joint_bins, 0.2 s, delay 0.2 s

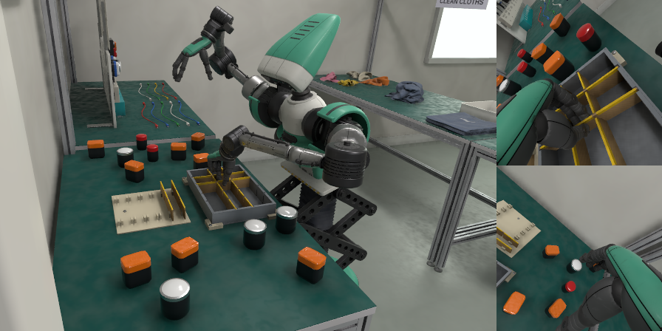R joints 154 61 -83 116 102 -102 56, 424 -197 337, 0 0 -100, 100 0 0, 96, tips 15 -12 123, 21 106 124, 4 106 125, -13 107 122, -28 104 102. L joints 117 55 -99 126 111 -49 -30, 404 31 42, 3 -5 -100, 6 100 -5, 0, tips 15 -38 124, 24 -52 125, 6 -53 125, -11 -43 56, -22 -42 51. Torso joints 124. Camera 864 1050 590, -43 -81 -40, -89 45 5

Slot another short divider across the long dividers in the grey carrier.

128 128 128 128 128 128 128 255 128 128 128 128 128 128 128 128 128 128 128 128 128 128 128 129 129 130 129 130 126 129 15 128 130 128 128 125 128 128 125 128 128 128 128 128 128 128 128
